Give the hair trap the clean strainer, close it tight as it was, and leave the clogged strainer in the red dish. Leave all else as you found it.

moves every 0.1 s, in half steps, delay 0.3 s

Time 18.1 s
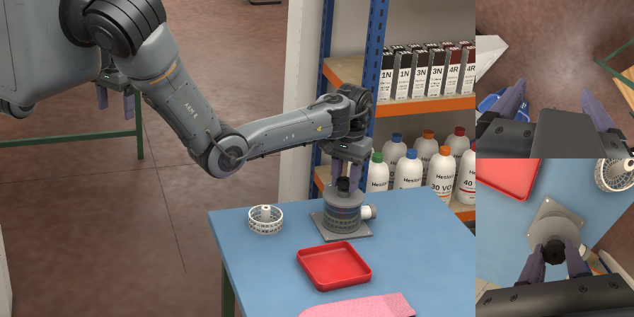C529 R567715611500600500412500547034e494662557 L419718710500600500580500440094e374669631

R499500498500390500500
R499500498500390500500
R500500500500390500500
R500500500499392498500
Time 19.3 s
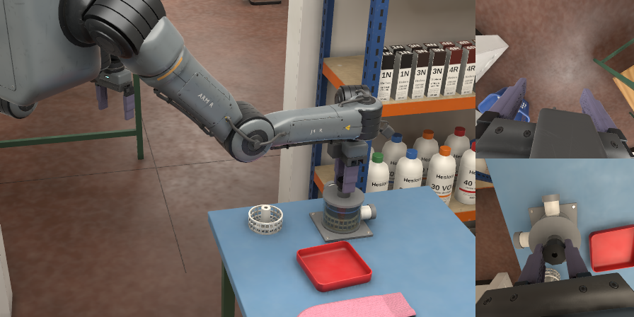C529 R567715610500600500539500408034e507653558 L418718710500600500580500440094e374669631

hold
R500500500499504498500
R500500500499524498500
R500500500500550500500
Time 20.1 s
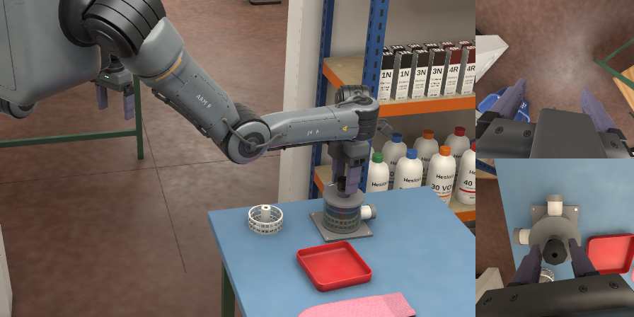C529 R567715610500600500536500407047e505655559 L418718710500600500580500440094e374669631

R500500500499610498500
R498500501499608498500
R498500501500608500500
R500500500502610499500
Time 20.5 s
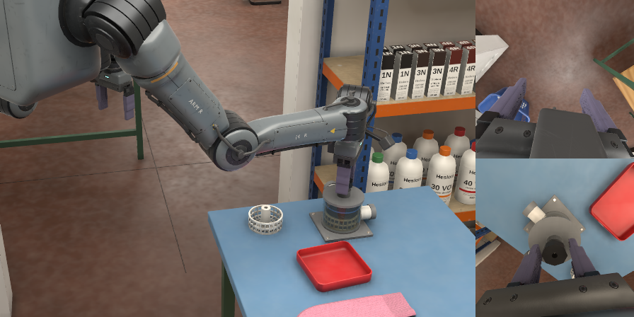C529 R567715610499600500456500410047e499658559 L418718710500600500580500440094e374669631

R502500499499610498500
R500500500500608500500
R500500500500608500500
R500502500500610500500
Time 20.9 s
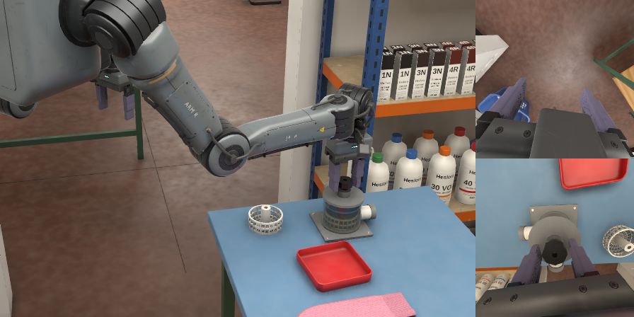C529 R567715610500600500404500473047e495661558 L418718710500600500580500440094e374669631

R500500500500610500500
R500500500500610500500
R500500500500608500500
R500500500500608500500
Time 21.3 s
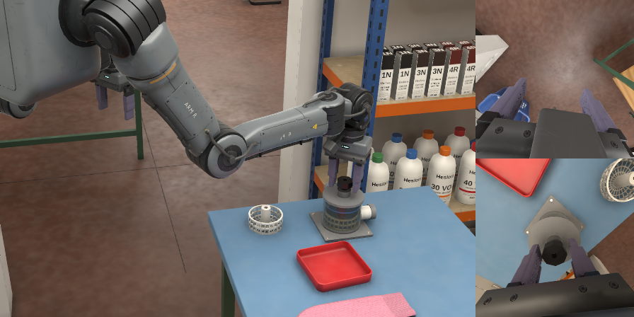C529 R567715611500600500421500561047e494662557 L418718710500600500580500440094e374669631

R500500500498610501500
R500500500498610501500
R501498502500610500500
R502500499499608498500
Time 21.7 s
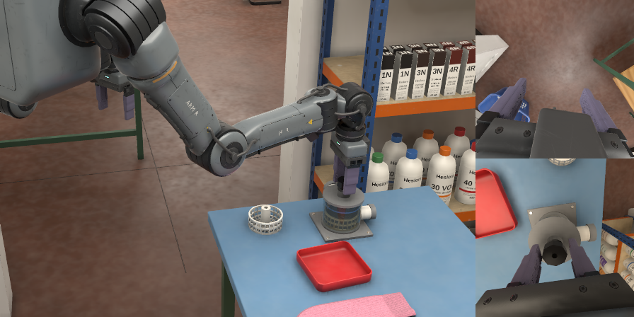C529 R567715610500600500493500600047e494661559 L418718710500600500580500440094e374669631

R500500500500608500500e513482523
R500500500500610500500
R500500500500610500500
R500500500500608500500
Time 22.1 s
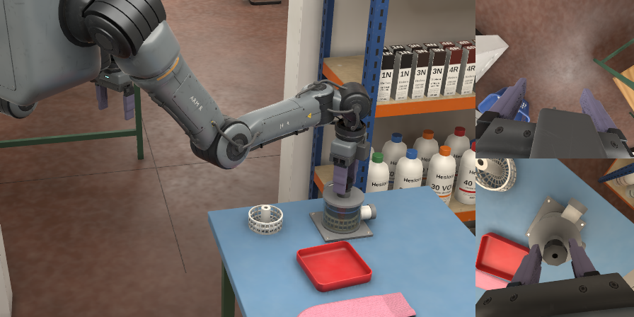C529 R567715610500600500561500579047e496660561 L418718710500600500580500440094e374669631

R500498500498608501500e510478530
R500498500498608501500e507488515
R500500500500610500500e501498502
R499502498500606500500e500502500
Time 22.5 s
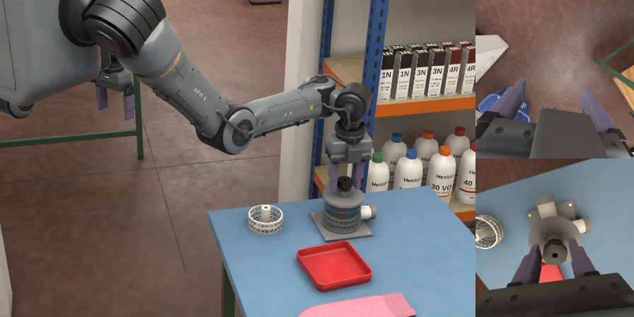C529 R567715610500600501600500508047e498655567 L418718710500600500580500440094e374669631

R500500500500586500500e500500500
R501498502500564500500e500500497
R500500500500536500500
hold
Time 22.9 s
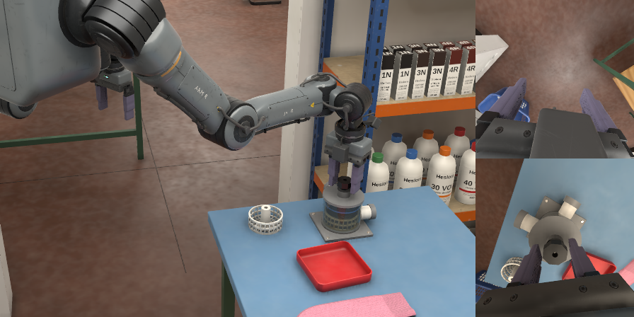C529 R567715610500600500575500434047e499654569 L418718710500600500580500440094e374669631

R500500500
R501500502500498500460
R500500500500500500460
R500500500500500500460
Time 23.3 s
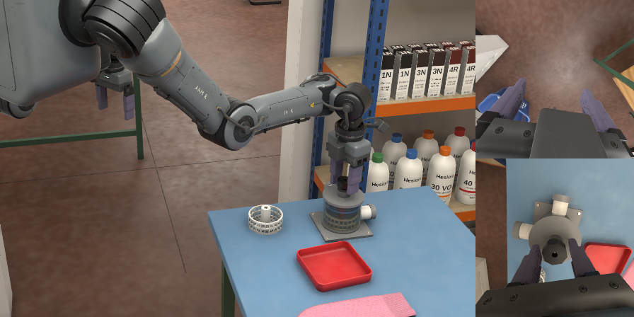C529 R567715610500600500558500419047e499654569 L418718710500600500580500440094e374669631

hold
hold
R500500500500500500460
hold
hold
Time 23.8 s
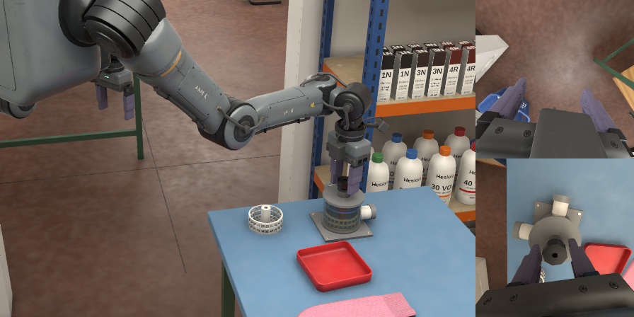C529 R567715610500600500559500419035e499653569 L418718710500600500580500440094e374669631

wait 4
R500500500500476500500
R500500500500448500500
R500500500500420500500
R500500500500400500500
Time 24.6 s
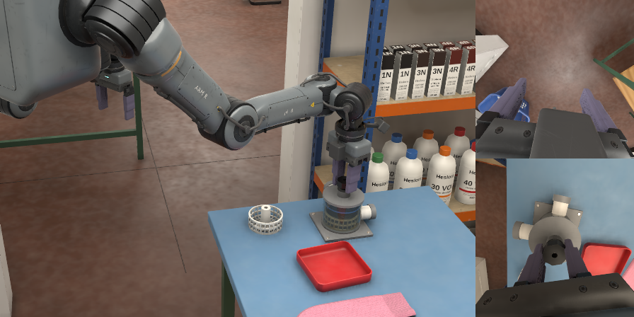C529 R567715610500600500564500423034e499654569 L418718710500600500580500440094e374669631

R500500500500392500500
R500500500500390500500
R500500500500390500500
R500500500500390500500
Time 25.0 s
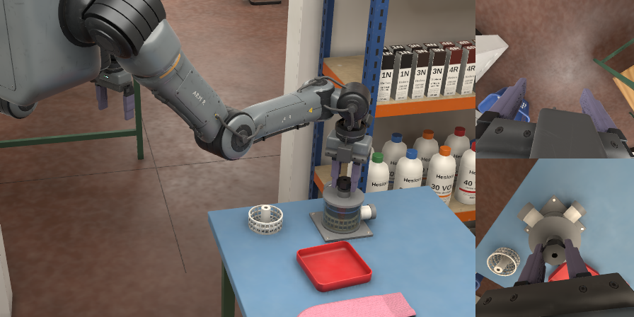C529 R567715610500600500598500482034e497658563 L418718710500600500580500440094e374669631

R500500500500390500500
R498500501500390500500
R498500501500392500500
R498500501500390500500
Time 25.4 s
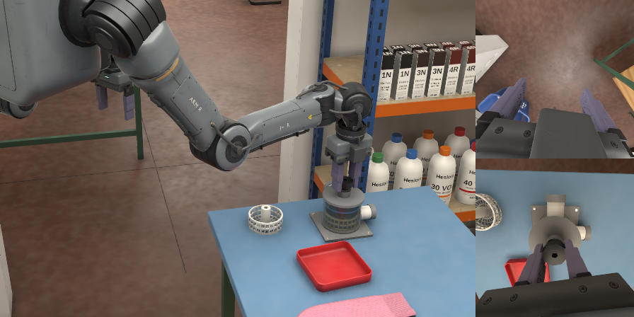C529 R567715610500600500585500553034e496660560 L418718710500600500580500440094e374669631

R498500501500390500500
R498500501500390500500
R498500501500392500500
R500500500500390500500
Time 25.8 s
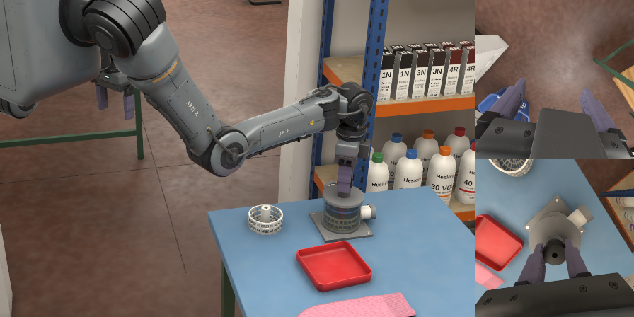C529 R567715610500600500517500598034e494662558 L419718710500600500580500440094e374669631

R500500500500390500500
R500500500500390500500
R500500500500390500500
R500500500500392500500
